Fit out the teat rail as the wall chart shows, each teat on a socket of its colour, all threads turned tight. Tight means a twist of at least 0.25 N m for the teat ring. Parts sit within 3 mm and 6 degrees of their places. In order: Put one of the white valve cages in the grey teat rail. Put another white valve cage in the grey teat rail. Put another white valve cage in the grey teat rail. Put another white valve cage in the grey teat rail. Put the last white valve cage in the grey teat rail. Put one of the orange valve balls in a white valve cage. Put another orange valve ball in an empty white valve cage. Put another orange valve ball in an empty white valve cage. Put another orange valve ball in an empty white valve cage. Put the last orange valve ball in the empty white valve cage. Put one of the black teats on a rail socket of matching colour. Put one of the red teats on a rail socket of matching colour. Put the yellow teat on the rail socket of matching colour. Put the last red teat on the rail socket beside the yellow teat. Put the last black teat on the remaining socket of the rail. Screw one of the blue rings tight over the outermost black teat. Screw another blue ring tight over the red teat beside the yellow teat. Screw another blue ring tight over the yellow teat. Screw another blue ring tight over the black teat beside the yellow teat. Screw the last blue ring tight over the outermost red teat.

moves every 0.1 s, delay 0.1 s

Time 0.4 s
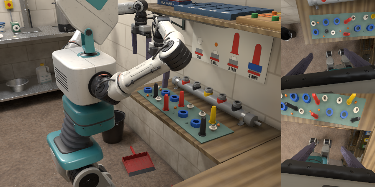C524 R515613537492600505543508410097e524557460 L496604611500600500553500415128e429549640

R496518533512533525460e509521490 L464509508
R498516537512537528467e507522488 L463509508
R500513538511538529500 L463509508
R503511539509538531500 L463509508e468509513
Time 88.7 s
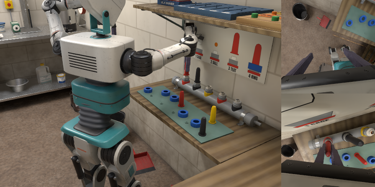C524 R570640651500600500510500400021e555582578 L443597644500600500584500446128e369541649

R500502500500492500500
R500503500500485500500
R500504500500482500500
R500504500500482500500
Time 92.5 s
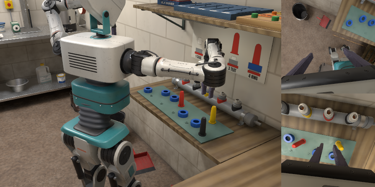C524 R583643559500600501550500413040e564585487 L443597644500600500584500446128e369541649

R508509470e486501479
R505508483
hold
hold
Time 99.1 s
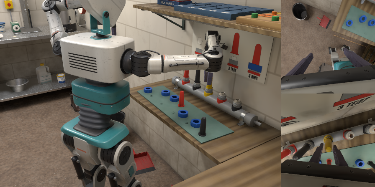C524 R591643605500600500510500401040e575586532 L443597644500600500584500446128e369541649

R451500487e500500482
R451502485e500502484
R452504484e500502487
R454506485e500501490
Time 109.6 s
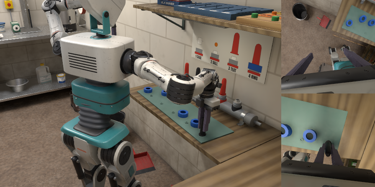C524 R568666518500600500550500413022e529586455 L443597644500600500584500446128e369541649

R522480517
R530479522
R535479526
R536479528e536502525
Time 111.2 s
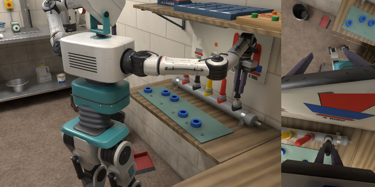C524 R621636559499600500550500413021e572584505 L443597644500600500584500446128e369541649

hold
hold
hold
hold
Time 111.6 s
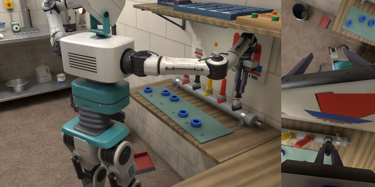C524 R621637560500600500550500413021e572584505 L443597644500600500584500446128e369541649

hold
R500500499
hold
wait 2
R500504501
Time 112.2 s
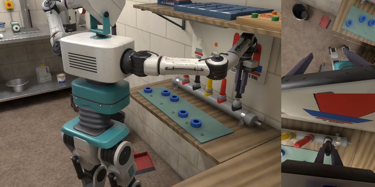C524 R621637559500600500550500413021e572584505 L443597644500600500584500446128e369541649

R500508501
R500509501
R500507501501500500504
hold
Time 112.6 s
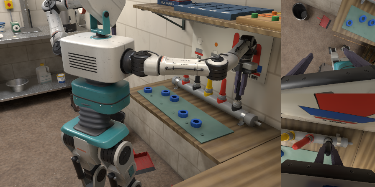C524 R621640560500600500550500413021e572585505 L443597644500600500584500446128e369541649

R500501500500501500500
R500501500500508500500
R500503500500515500500
R500504500500518500500
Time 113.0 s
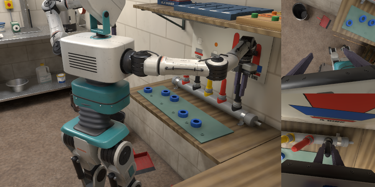C524 R621641560500600500542500409025e572585504 L443597644500600500584500446128e369541649

R500504500500518500500
R500504500500518500500
R500504500500517500500
R500503500500510500497
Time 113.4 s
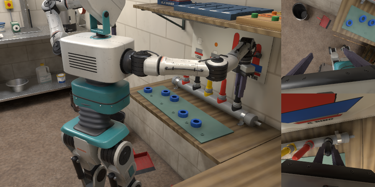C524 R621642560500600500516500401026e572585504 L443597644500600500584500446128e369541649

R500503500500503500509
R500502500
R500502500500500500490
hold
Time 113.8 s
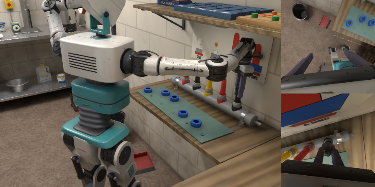C524 R621643560500600500510500400025e572586504 L443597644500600500584500446128e369541649

hold
R500501500500500500509
R500501500500500500510e500496501
Re500496501
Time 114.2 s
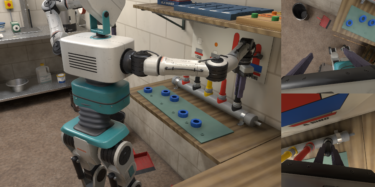C524 R621643560500600501510500400024e572586504 L443597644500600500584500446128e369541649

hold
R500499500500500500490
R500499500
hold
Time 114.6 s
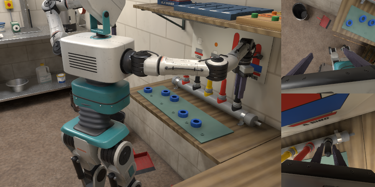C524 R621643560500600500510500400033e572585504 L443597644500600500584500446128e369541649

hold
hold
R500500500500500500539
hold
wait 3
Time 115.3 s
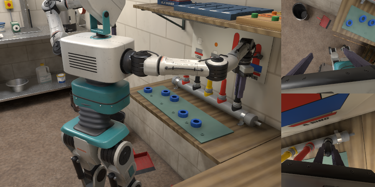C524 R621643560500600500510500400033e572585504 L443597644500600500584500446128e369541649

hold
hold
hold
R499500499500499500500
R490501496500493500500
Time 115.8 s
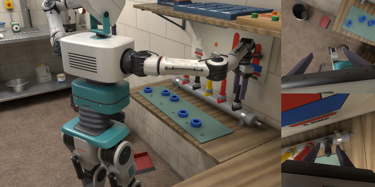C524 R621643560500600500510500400065e572585504 L443597644500600500584500446128e369541649

R479503493500487500500
R468507489500483500500
R460511486500481501500
R456514484500479501500
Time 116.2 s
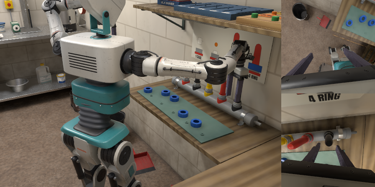C524 R611645556501600500530500405065e569586496 L443597644500600500584500446128e369541649

R455515484500478501500
R454516484500477501500
R454516485500477501500
R455517485500477501500e480501475
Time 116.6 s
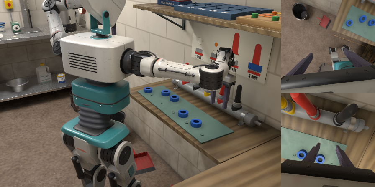C524 R591652549500600500560500420065e561585481 L443597644500600500584500446128e369541649

R456518485500478501500e480502477
R458518485500479500500e480501479
R461518486500481500500
R469518490500485501500
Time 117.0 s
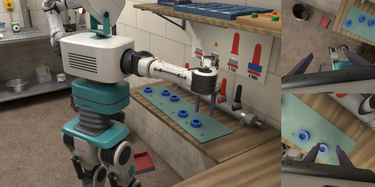C524 R572659542501600500583499444065e552586471 L443596644500600500584500446128e369541649

R480515493500489501500
R491508497500494501500
R497502499
hold
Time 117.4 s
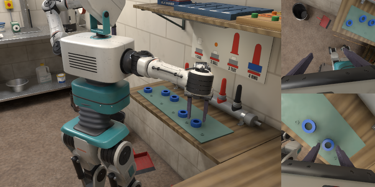C524 R565665539500600501590500456065e547584467 L443597644500600500584500446128e369541649

hold
R501507500
R501514501
R501516501
R501514500500500500482
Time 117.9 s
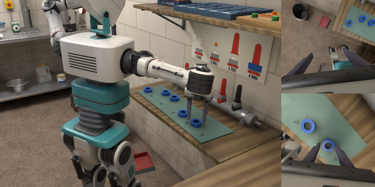C524 R565668539500600500590500456065e548584467 L443597644500600500584500446128e369541649

R500508500
R500503500
hold
hold
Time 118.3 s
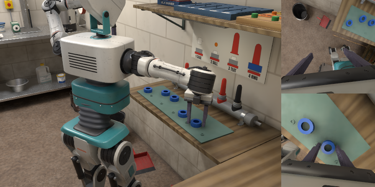C524 R565671539500600501590501456065e549584468 L443597644500600500584500446128e369541649

hold
R500497500500499500500
R500487500500493500494
R500475500500486500500
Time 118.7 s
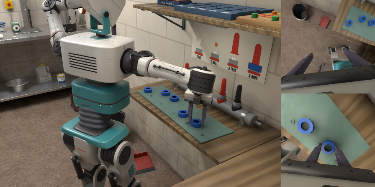C524 R565671539500600501590500457052e549584468 L443597644500600500584500446128e369541649

R502461501500481500500e495504496
R504451501499479500500e497506499
R507447502499477500500e503505504
R510447503499476500500
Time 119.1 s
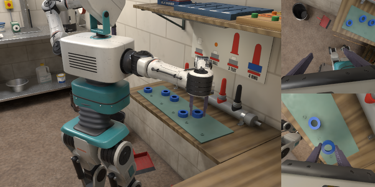C524 R566655539500600501598500482052e547585466 L443597644500600500584500446128e369541649

R516448504500475500500
R522452506500473500500
R531460509499473500500
R540470511499473500500
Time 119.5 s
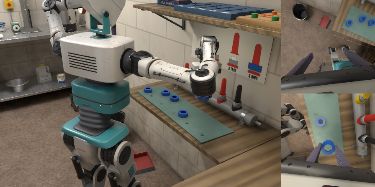C524 R573633541500600501598500520052e552586471 L443597644500600500584500446128e369541649

R548483513500473500500
R552494515500474499500
R553500517500476499500
R554501518500477498500
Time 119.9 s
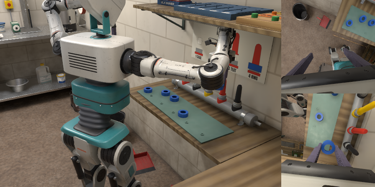C524 R592624547498600500582501557052e563584484 L443597644500600500584500446128e369541649

R553501520500479498500
R549501521500482498500
R540501518500488498500
R529501513500494498500
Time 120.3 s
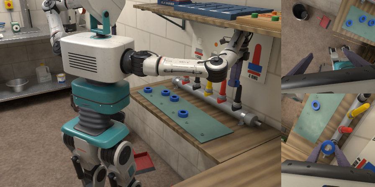C524 R614624556498600500560501580052e571584501 L443597644500600500584500446128e369541649

R515501507e504495514
R505501503
hold
hold
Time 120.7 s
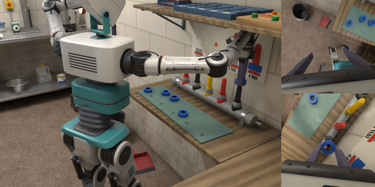C524 R621624559500600500555500583052e573582508 L443597644500600500584500446128e369541649

hold
hold
R501500500
hold
hold
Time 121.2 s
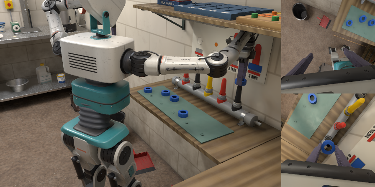C524 R621624559500600500556500583052e573582508 L443597644500600500584500446128e369541649

R500500501
hold
hold
R500509500
R500520500
